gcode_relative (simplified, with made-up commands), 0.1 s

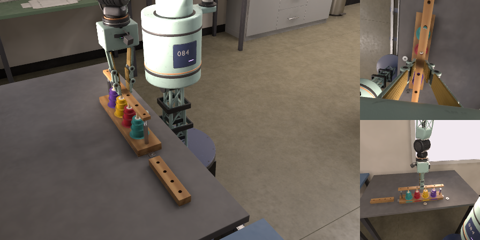R 387 -392 964, 0 0 -100, 2 -100 0, 27. Base. Camera 1492 -730 1574, -74 38 -56, 46 89 -1

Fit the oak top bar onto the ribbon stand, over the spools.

G91 G1 X0.0 Y0.0 Z0.0 A0.0 B0.0 C0.0 S0.9
